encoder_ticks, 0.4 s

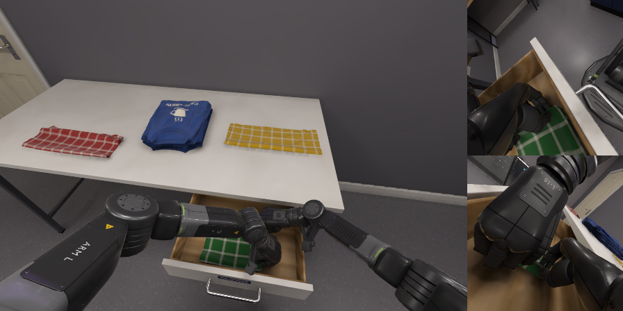R joints 27 32 -52 65 106 -44 -87, 433 -129 726, 8 26 -96, 27 92 28, 0, tips 16 43 122, 21 58 125, 4 57 125, -13 53 122, -27 54 110. L joints 59 -3 -112 65 -102 41 153, 329 -108 728, 5 27 -96, 17 95 27, 1, tips 16 -42 122, 21 -57 124, 4 -58 125, -13 -55 122, -28 -56 109. Torso joints 391. Base. Head -3 45. Camera 73 -6 1485, 71 -4 -70, -5 -100 0
2357,2408,1453,2785,3249,1552,1060,0,16,43,122,21,58,125,4,57,125,-13,53,122,-27,54,110,2724,2018,771,2792,886,2517,3790,1,16,-42,122,21,-57,124,4,-58,125,-13,-55,122,-28,-56,109,391,0,0,2048,2015,2557

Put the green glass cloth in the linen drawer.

2360,2411,1449,2789,3243,1553,1069,0,15,40,122,21,56,124,4,57,124,-13,58,122,-27,59,110,2705,2025,802,2792,864,2532,3781,0,16,-46,121,21,-53,123,5,-56,123,-13,-56,122,-28,-57,109,390,0,0,2048,2015,2557
